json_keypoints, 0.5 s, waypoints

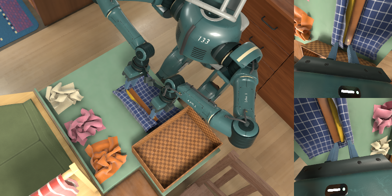R 401 -47 77, 36 1 -93, 93 -1 36, 29. L 393 129 75, 36 -1 -93, -93 -1 -36, 29. Base. Camera 734 437 1212, -28 -31 -91, -79 61 4
{"right": {"points": [357.0, -48.2, 188.9, 377.7, -47.3, 68.2, 423.7, -47.6, 86.2]}, "left": {"points": [350.6, 129.7, 187.5, 370.2, 128.8, 66.6, 416.4, 129.1, 84.2]}, "base": [0.0, 0.0, 0.000]}

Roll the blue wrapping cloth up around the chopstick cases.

{"right": {"points": [346.3, -48.3, 185.8, 375.7, -47.4, 67.2, 417.0, -47.7, 86.2]}, "left": {"points": [338.2, 129.5, 184.1, 366.8, 128.6, 65.4, 408.2, 129.0, 84.0]}}
